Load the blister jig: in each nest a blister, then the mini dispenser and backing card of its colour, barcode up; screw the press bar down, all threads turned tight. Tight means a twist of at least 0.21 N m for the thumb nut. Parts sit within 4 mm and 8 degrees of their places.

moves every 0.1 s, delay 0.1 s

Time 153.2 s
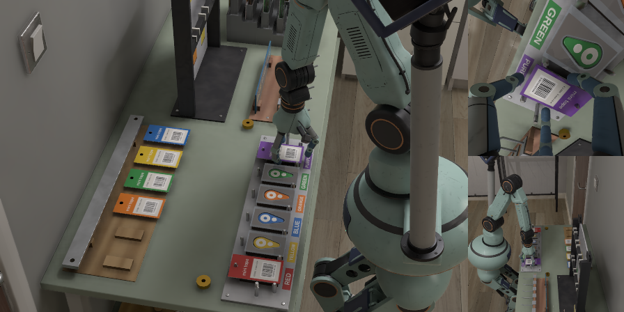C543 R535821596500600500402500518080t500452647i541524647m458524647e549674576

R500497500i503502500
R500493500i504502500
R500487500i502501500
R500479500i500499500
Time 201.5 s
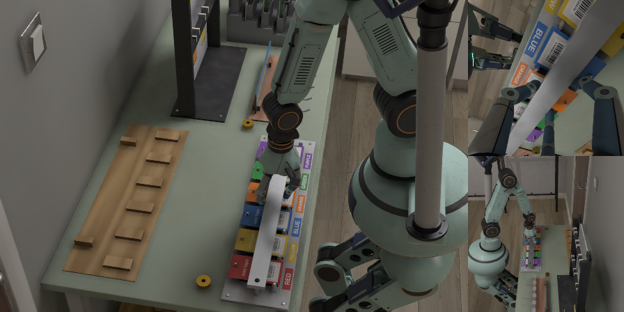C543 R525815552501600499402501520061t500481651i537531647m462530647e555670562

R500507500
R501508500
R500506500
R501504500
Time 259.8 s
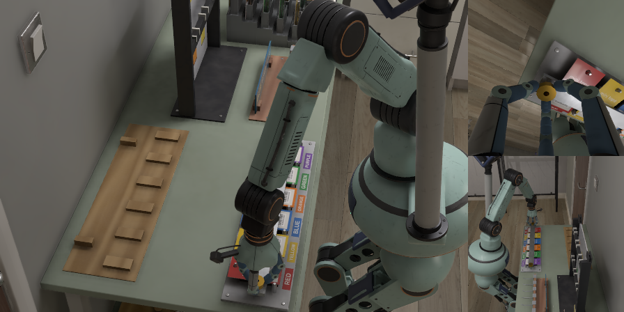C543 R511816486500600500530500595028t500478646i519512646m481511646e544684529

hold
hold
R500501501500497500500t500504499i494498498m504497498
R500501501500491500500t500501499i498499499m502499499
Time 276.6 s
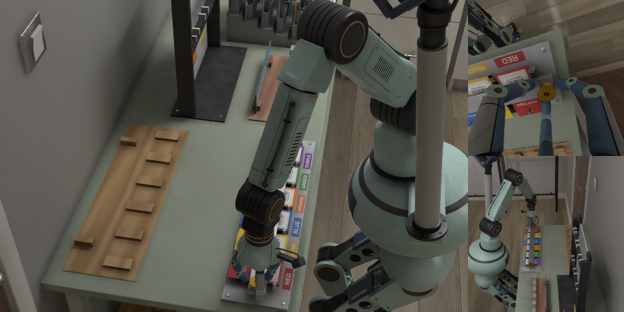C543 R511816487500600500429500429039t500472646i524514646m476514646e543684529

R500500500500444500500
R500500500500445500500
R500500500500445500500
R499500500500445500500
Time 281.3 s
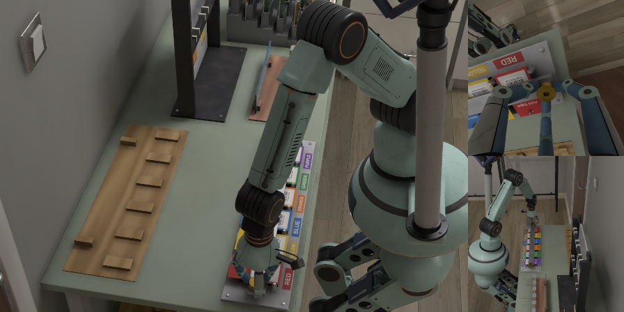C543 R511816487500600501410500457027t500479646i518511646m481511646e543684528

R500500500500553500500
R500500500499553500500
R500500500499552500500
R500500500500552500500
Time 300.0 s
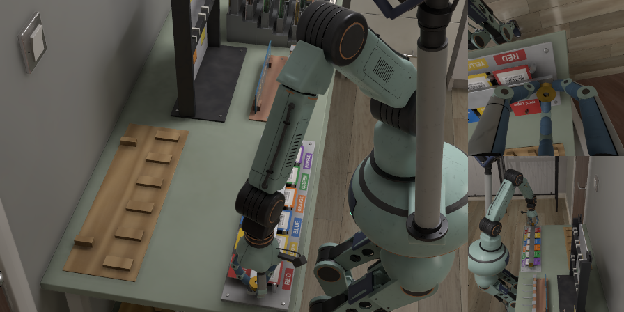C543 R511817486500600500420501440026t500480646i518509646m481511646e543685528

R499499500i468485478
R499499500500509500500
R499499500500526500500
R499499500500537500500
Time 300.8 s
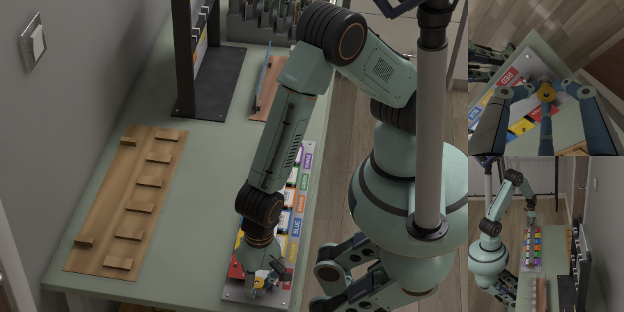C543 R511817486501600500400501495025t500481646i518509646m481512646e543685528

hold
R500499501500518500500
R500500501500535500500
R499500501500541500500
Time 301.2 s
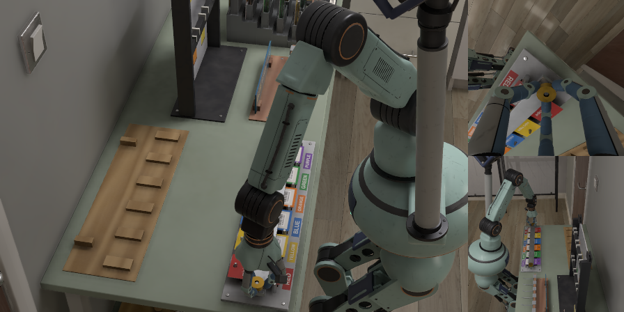C543 R511817486501600500401501517025t500481646i518509646m481512646e543685528

R500499501500539500500
R500499501500524500500i466487478m529480479
hold
hold
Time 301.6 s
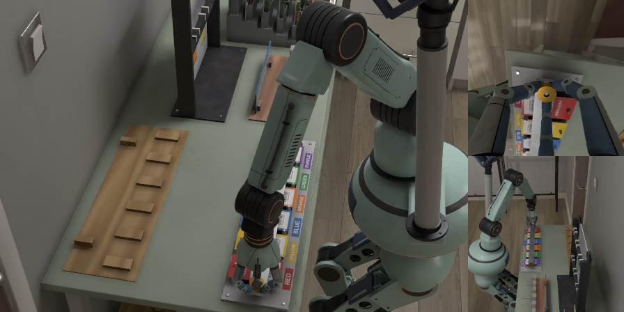C543 R511817486501600500418501557025t500481646i518509646m481512646e543685528

hold
R500499502501513500500
R500499502501525500500
R500500501500529500500
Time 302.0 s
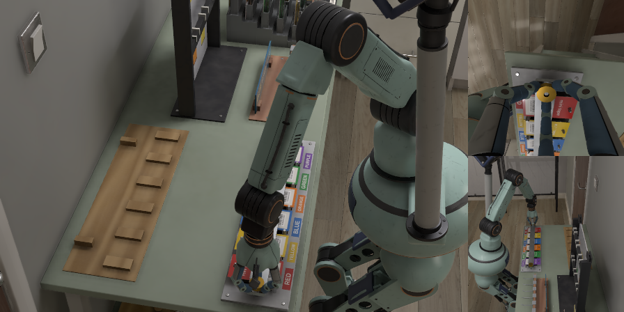C543 R511817486501600500423500564025t500481646i518509646m481512646e543685528

R500499502500528500500i466488478
R501499502500518500500
hold
hold
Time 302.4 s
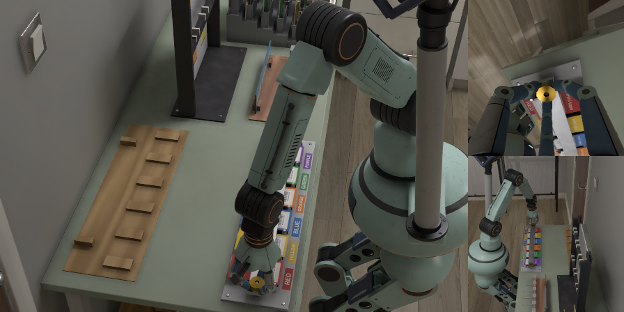C543 R511817486500600500450500587025t500481646i518509646m482513646e543685528

R500499501500519499500
R500500501500534499500m527477479
R501500501500525500500
R501499501500510500500i465490478m526476479
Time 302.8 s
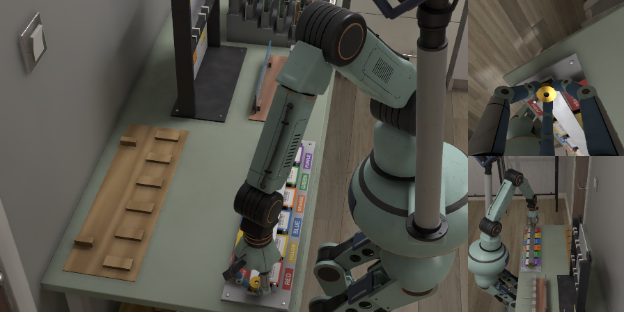C543 R510817486501600500474501596025t500481646i519509646m483514646e543685528

hold
Rt501525486i464492478m524474479
R501500501501502500500
R501500501501510500500
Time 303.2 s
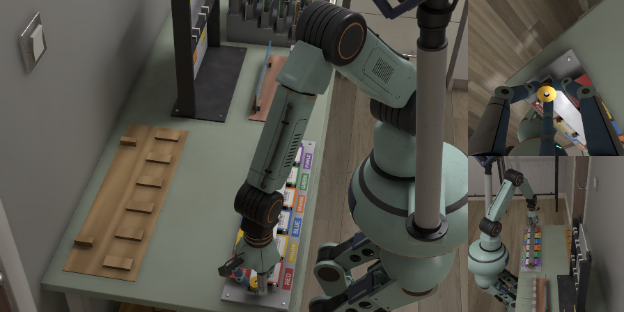C543 R510817486501600500482501598025t500481646i519508646m484514646e543685528

R501499501500517500500
R501499501500513500500
R501500501500506500500t501525486i463493478m523473479
hold
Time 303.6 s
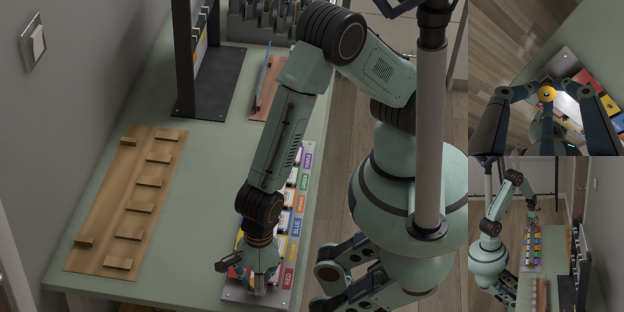C543 R510817486500600500498500600025t500481646i519508646m484514646e543685528

hold
R501499501t501513494i480494490m514487491
Rt500501500i500499500m501500500
Rt500498500i502501500m498501500
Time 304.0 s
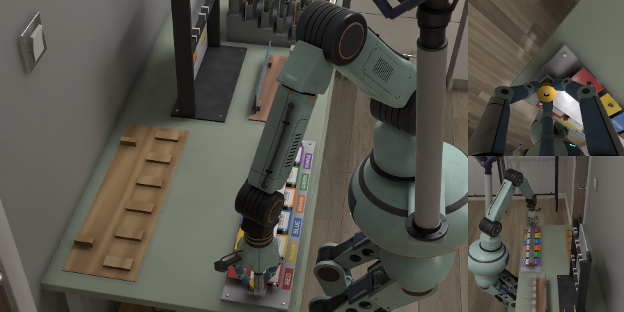C543 R511817486500600500499500600026t500480647i520508646m484514646e543685528

Rt500496500i502503500m496502500
Rt500493499i504505499m493502500
Rt500493499i504506499m494501500
Rt500496500i502504500m496499501
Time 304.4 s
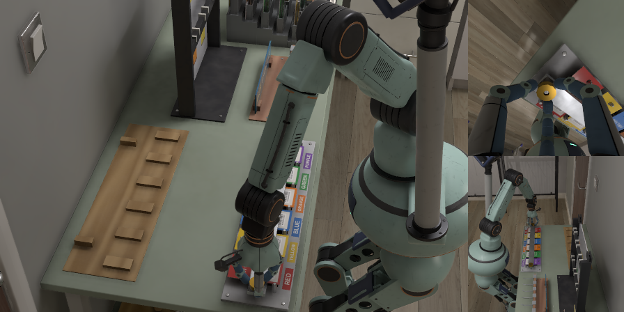C543 R511817487500600500499500600037t500474647i524511646m479516646e543685528

hold
R500496500m499499500
R500489500
R501484510500499500500
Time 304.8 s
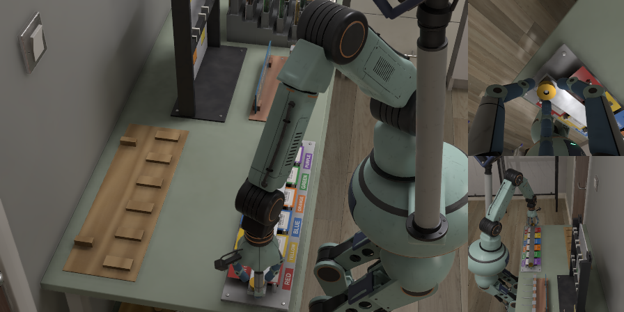C543 R511816486500600500499500600042t500471647i525515646m476515647e543684529

R502483526500496500500
R503486541500490500500
R504493550500482500500
R505498554501476500500
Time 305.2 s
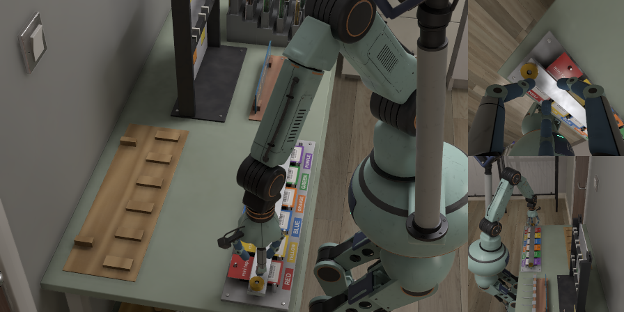C543 R512809499500600499488501599042t500471647i525514646m476515646e547678537

R505500555501472500500
R505500556501470500500
R504500555501471500500
R504500555501471500500
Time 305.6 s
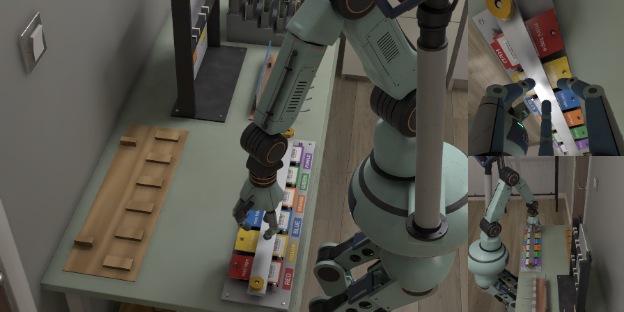C543 R514809523500600499449501586042t500471647i525515646m476515646e551673549

R504501554501470500500
R505501556501470500500
R505500556501470500500
R506500555501470500500
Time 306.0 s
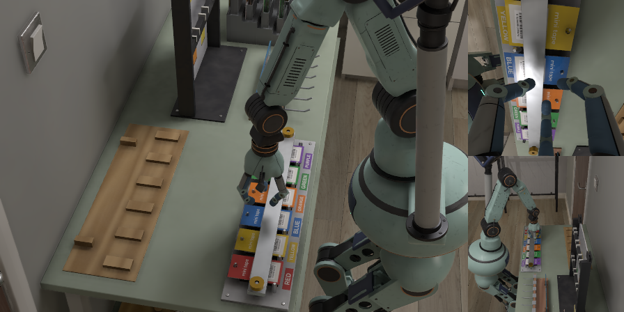C543 R516809550500600499415501552042t500471647i525515646m476515646e556669562

R508500555501470500500
R512500553501471500500
R515500554501470500500
R517500553502470500500
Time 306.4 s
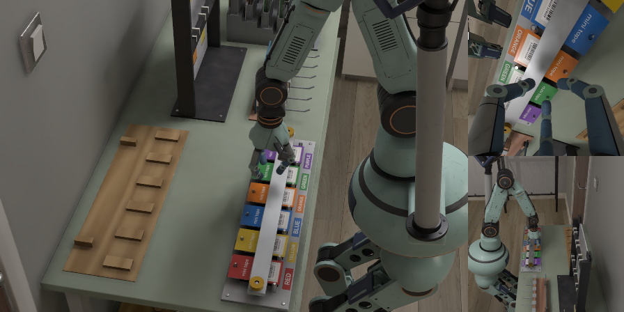C543 R520809570500600499401500516042t500471647i525515646m476515646e558668568

R519500554502470500500
R520500552501471499500
R520501552501472499500
R519502549501478500500
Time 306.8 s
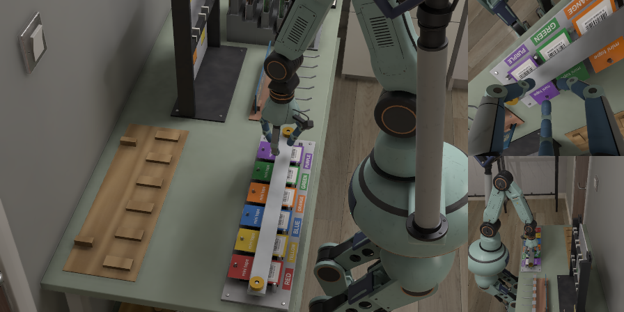C543 R529809593500600499404500472042t500471647i525515646m476515646e561668574

R516503542501487500500
R511505530501493499500
R506508517
R502507506
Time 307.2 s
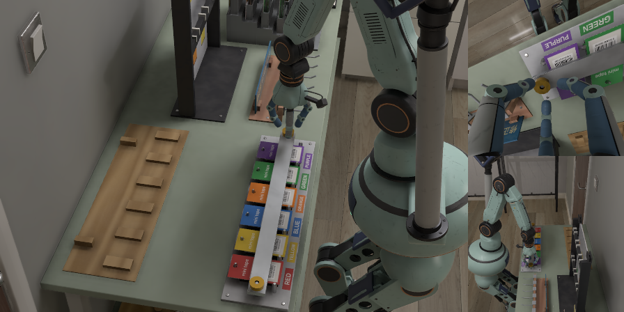C543 R535811609500600499411500455042t500471647i525514646m476515646e561669581

R500504502501500500500
hold
hold
hold
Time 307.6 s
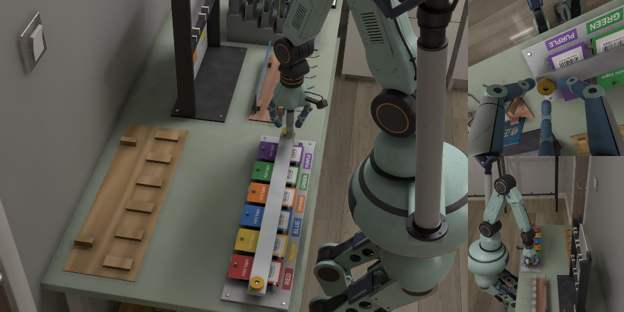C543 R535812610500600500411500455042t500471647i525515646m476515646e559670583

hold
R500504500
R499508500
R499509501
R500508501
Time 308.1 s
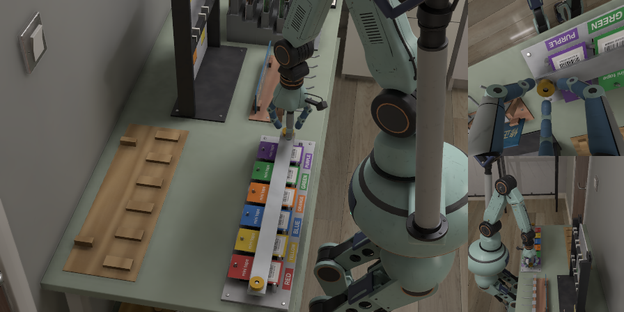C543 R535814610501600500411500455042t500471647i525515646m476515646e558671584

R500505500
hold
R500500500
hold
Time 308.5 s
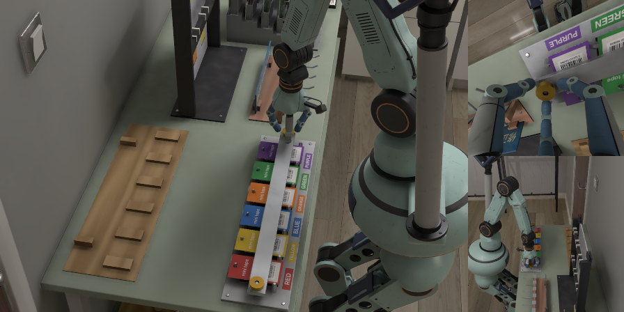C543 R535816610500600500411500455042t500471647i525515646m476515646e556672586

Rt500506500i495497500m504497500
Rt500504499i497498499m503498499
Rt500512495i485491493m515491493
Rt500505500i496498500m503498500
Rt500498501i502501502m497501502
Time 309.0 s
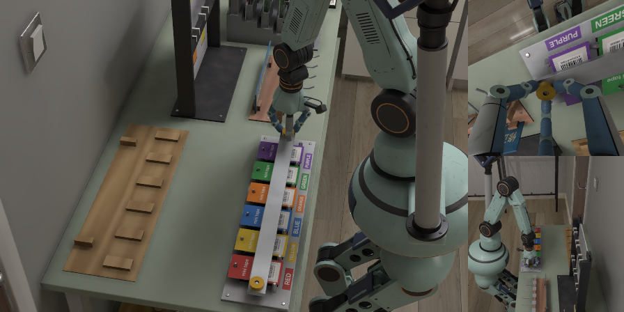C543 R535816610500600500411500455028t500478645i519511644m482511644e556672586

Rt500509496i488493495m511493495
Rt500521489i474485483m526485484
Rt500521489i474485483m525485484
R500500500500503500500t500518491i478487486m522488487
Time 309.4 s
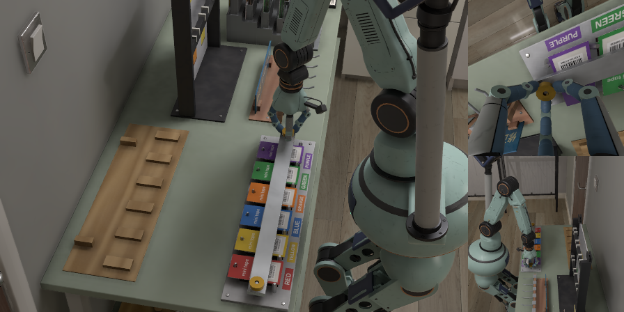C543 R535816610501600500411500455026t500479645i518510645m482510645e556672586

R500500500500517500500i477487485m522488486
R500500500500531500500t500519491m523487486
R500500500500539500500t500519490i475487484m523486485
R500500500500537500500t500520490m523485485
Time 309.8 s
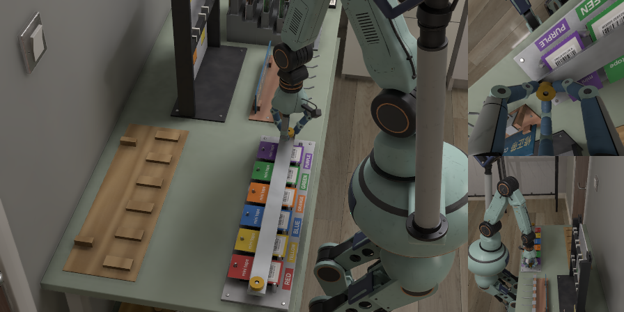C543 R535817610501600500400501492025t500479645i518510645m483511645e556672586

R500500500500524500500t500520489i474486483m524485484
Rt500521489i473486482
Ri473485481m525484483
Rt500523487i471484479m527483481
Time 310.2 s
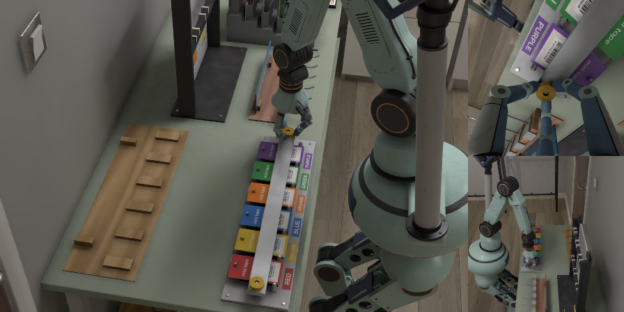C543 R535817610501600500401501514025t500479645i518510645m483511645e556672586

R500499500500503500500t500525485i468483476m529482478
R500500500500518500500
R500500500500533500500
R499499500500540500500t500525486
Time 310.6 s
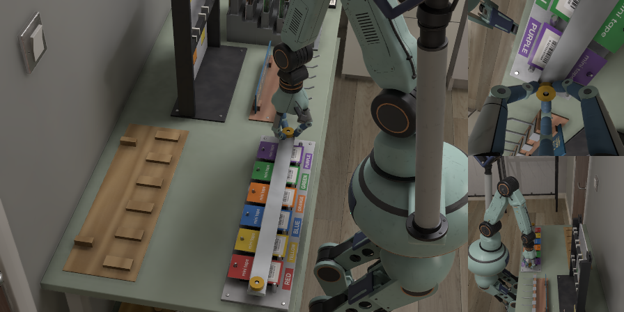C543 R535817610501600500405501531025t500480644i518510645m483511644e556673586

R499499500500538500500
R500500500500524500500
hold
R499499500500502500500
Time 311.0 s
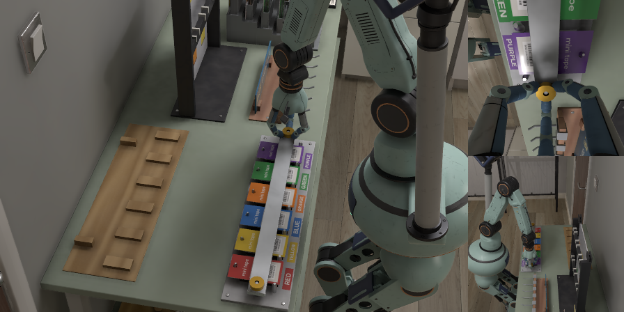C543 R535817610501600500427501569025t500480644i518510645m483511644e556673586

hold
hold
R500500500500517500500
R500500500500535500500
